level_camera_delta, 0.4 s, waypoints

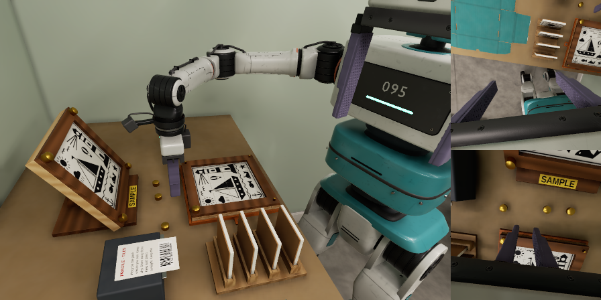R -111 454 531, 1 100 0, -24 0 97, 30. L 220 154 314, 0 100 0, -52 0 86, 128. Base. Camera 1391, 2 53 85, 100 -5 0

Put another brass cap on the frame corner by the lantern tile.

R443530537500500501500 L500500500 B500500500
